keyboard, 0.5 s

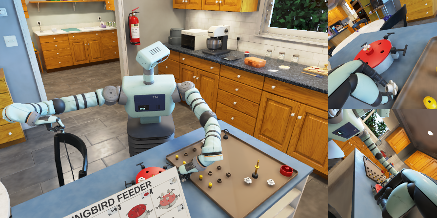R -469 551 864, 42 91 4, 90 -43 9, 0, tips 18 37 67, 15 40 105, 5 37 63. L 81 728 758, -5 96 26, 98 0 19, 6, tips 12 -26 105, 13 -53 106, 5 -37 63. Base. Camera 752, 0 45 89, 100 1 0

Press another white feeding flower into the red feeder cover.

L> x6 thumb 1 -9 -4 index 2 10 -4 middle 0 0 -3
